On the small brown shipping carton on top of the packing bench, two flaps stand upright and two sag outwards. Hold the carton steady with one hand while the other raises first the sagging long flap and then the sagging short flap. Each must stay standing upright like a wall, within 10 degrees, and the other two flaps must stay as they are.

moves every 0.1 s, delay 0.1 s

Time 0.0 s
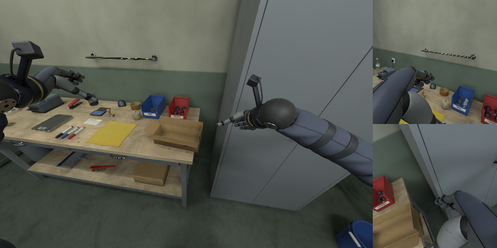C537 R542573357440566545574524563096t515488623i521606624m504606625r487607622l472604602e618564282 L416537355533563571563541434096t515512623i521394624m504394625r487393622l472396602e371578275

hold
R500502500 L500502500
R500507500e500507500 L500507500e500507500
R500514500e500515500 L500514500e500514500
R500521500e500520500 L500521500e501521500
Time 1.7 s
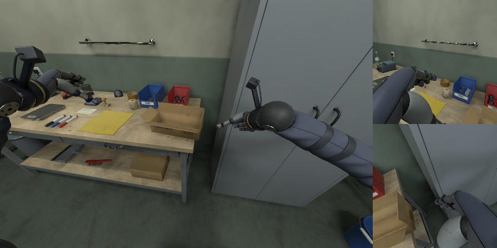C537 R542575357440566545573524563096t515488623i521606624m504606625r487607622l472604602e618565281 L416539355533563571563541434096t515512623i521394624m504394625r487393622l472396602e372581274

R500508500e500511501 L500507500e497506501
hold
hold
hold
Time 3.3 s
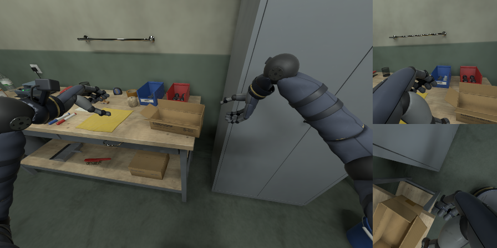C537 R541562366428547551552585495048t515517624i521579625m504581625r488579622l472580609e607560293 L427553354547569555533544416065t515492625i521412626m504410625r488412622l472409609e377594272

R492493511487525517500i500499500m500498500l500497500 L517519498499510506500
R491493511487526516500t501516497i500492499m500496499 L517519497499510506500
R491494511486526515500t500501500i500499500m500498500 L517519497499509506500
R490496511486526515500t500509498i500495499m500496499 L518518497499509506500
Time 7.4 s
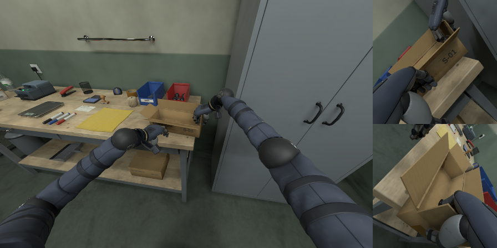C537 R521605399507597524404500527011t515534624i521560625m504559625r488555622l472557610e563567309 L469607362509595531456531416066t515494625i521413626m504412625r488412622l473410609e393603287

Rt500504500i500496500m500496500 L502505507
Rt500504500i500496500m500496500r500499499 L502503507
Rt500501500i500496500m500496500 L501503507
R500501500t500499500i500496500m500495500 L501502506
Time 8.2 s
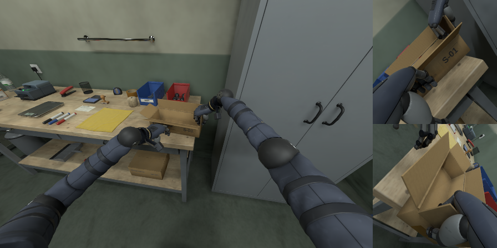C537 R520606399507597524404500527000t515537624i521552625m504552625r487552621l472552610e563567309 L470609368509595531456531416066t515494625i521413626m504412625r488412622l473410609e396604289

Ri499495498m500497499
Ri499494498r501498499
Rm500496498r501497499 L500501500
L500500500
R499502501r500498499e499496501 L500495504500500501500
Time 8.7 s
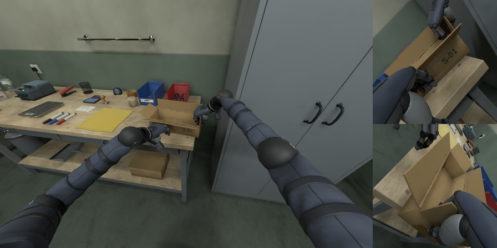C537 R520607399507597524404500527000t515539624i520552625m504552625r488552621l472551610e562567309 L471610368509595531456531416066t515494625i521413626m504412625r488412622l473410609e396604290

R499503501e500495501 L500489508
L500485509
L501484509
L502483510
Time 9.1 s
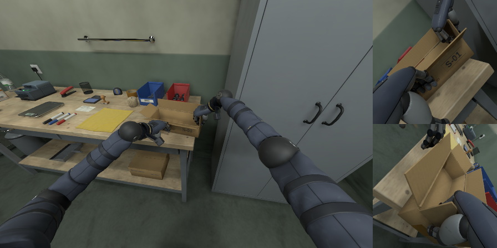C537 R520607399507597524404500527000t515539624i520552625m504552624r488552621l472551610e563566309 L471605371508595531455531416066t515494625i521413626m504412625r488412622l473410609e397603293

L503484510
L504485512
L504487513
L504488514
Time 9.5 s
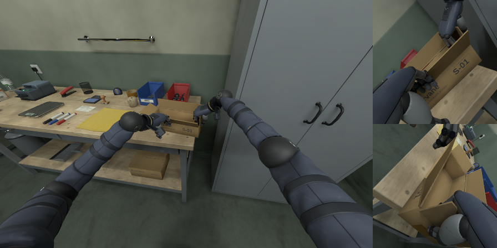C537 R520607399507597524404500527000t515539624i520552625m504552624r488552621l472551610e563566309 L472597376508595531455531416066t515494625i521413626m504413625r488412622l473410609e401599300

L504490515
L504492515
L504494513
L502497508
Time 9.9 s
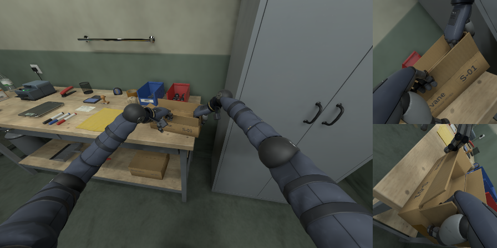C537 R520607399507597524404500527000t515539624i520552625m504552624r488552621l472551610e563566309 L474594382508595531455531416066t515494625i521413626m504413625r488412622l473410609e405597304

hold
L500500501
Rm501498499
hold
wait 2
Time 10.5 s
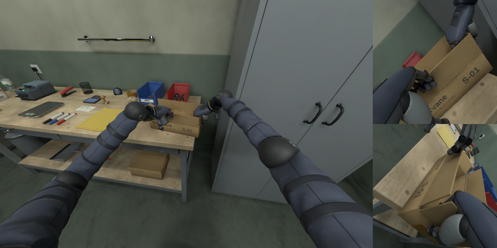C537 R520607399507597524404500527000t515539624i520552625m505552625r488552621l472551610e563566309 L474593383508595531455531416066t515494625i521413626m504413625r488412622l473410609e406597305

L500501501
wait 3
L490501498500501499500
L477502496501503499500
L464505500501504498500
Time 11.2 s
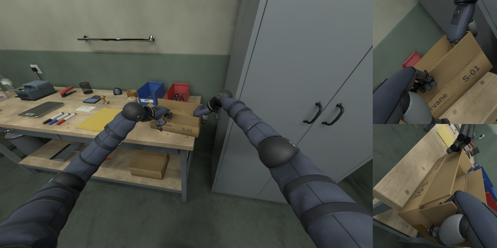C537 R520607399507597524404500527000t515539624i520552625m505552625r488552621l472551610e562566309 L471594382509595531455532417066t515494625i521413626m504413625r488412622l473410609e404597304

L456508507501505498500
L452510513501506497500
L451510516501507497500
L451511518501507497500
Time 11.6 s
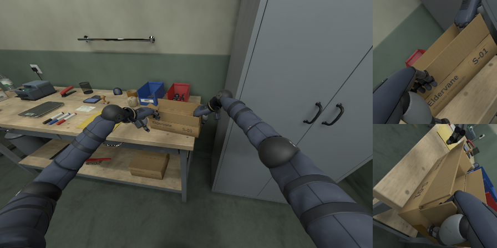C537 R520607399507597524404500527000t515539624i520552625m505552625r488552621l472551610e563566309 L450597386515593532448535422066t515494625i521413626m504412625r488412622l473410609e389594293

L451511518501506497500
L452510518501506497500
L452510518502507498500
L453511519502507498500
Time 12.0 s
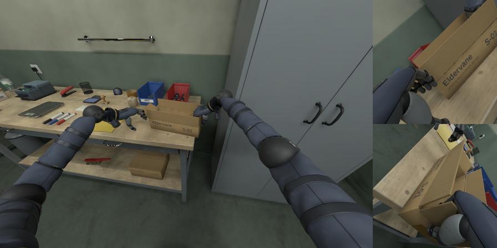C537 R520607399507597524404500527000t515539624i520552625m505552625r488552621l472551610e563566309 L430602394523592532442539428066t515494625i521413626m504412625r488412622l473410609e386592290

L455512521501506498500
L468512528501506498500
L483512534501506498500
L498511533501505499500
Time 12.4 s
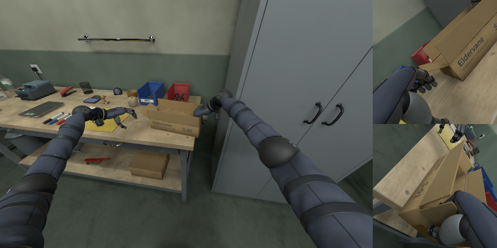C537 R520607399507597524404500527000t515539624i520552625m505552625r488552621l472551610e563566310 L416606403529591531438542434066t515494625i521413626m504412625r488412622l473410609e390591296

L506507528501503499500
Ri500495498m500498500r500497499 L509503521501502500500
L510499515
L510493508
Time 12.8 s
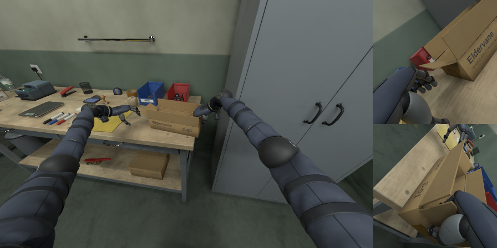C537 R520607399507597524404500527000t515539624i521552625m504552625r487552621l472551610e563566309 L418608414532590531436544438066t515494625i521413626m504412625r488412622l473410609e401584309

L509486503
L510483499
L511483497
L512485496
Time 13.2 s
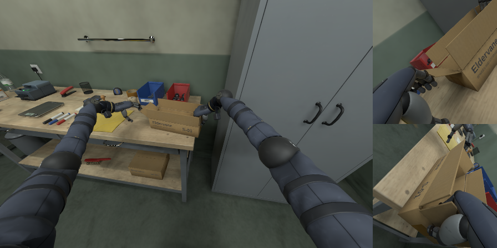C537 R520607399507597524404500527000t515539624i521552625m504552625r487552621l472551610e563566309 L423601414531590531436544437066t515494625i521413626m504412625r488412622l473410609e402583310

L513486496
L516488496
L517490495
L516492495
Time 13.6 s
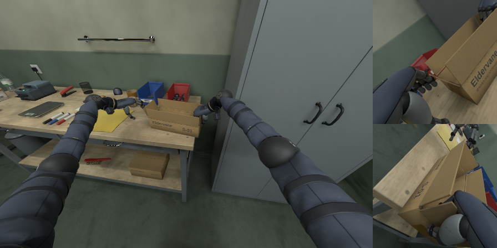C537 R520607399507597524404500527000t515539624i521552625m504552625r487552621l472551610e563566309 L430596412531590531436544437066t515494625i521413626m504412625r488412622l473410609e401585309

L514494496
L509497498
hold
hold
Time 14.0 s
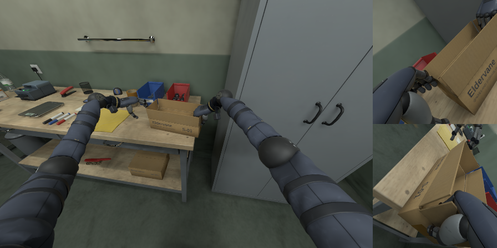C537 R520607399507597524404500527000t515539624i521552625m504552625r487552621l472551610e563566309 L434594411531590531436544437066t515494625i521413626m504412625r488412622l473410609e401586308

hold
R500500500t501506498i500498499m500499499r501498499 L496499502
R500498500t500501500i500500501m500499500r500499500 L491497503
Rt500498500i500501500m500502500r500502500l500502500 L486494503
Rt500497500i500502500m500503500r500503500l500503500 L482491501
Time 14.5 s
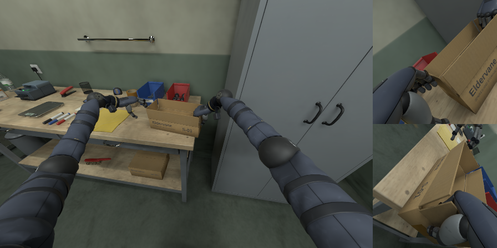C537 R520607399507597523404500527000t515538624i521553625m504553625r487552621l472551610e563566309 L432594411531590531436544437066t515494625i521413626m504412625r488412622l473410609e401585309

Rt500497500i500504500m500504500r500505500l500505500 L481487496
R501497500t500493500i500509500m500510500r500509500l500510500 L482484490
R500489500t500485500i500517500m500513500r500513500l499518500 L486481485
R500479500t500480500i500520500m500517500r500522500l500522500 L491481481
